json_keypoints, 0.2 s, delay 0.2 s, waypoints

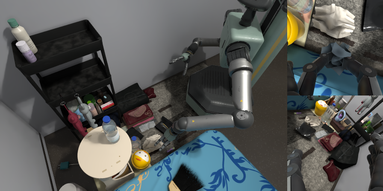R 391 18 368, 41 85 -34, 77 -12 63, 126, tips 0 -75 145, 23 74 147, 0 74 147, -23 74 147. L 385 580 203, 25 -3 -97, -50 -86 -10, 0, tips 0 14 146, 23 -90 139, 0 -3 148, -23 -91 138. Camera 398 1082 1352, 16 -58 -80, -97 -24 -2
{"right": {"points": [342.1, -83.8, 408.5, 335.2, 26.7, 322.0, 447.3, 9.2, 414.1], "thumb": [0.0, -75.3, 145.1], "index": [23.0, 73.6, 146.7], "middle": [0.0, 73.6, 146.7], "ring": [-23.0, 73.6, 146.7]}, "left": {"points": [354.8, 583.3, 319.3, 379.8, 571.2, 202.2, 389.9, 588.4, 204.2], "thumb": [0.0, 13.6, 146.0], "index": [23.0, -90.1, 138.5], "middle": [0.0, -3.4, 147.7], "ring": [-23.0, -90.7, 138.4]}}

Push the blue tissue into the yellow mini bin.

{"right": {"points": [342.6, -84.0, 409.8, 334.6, 26.6, 323.4, 447.8, 9.0, 414.2]}, "left": {"points": [381.3, 627.3, 324.7, 425.4, 609.4, 214.1, 431.3, 628.4, 215.1], "thumb": [0.0, 6.9, 143.2], "index": [23.0, -91.0, 138.6], "middle": [0.0, 5.1, 143.8], "ring": [-23.0, -90.6, 138.5]}}
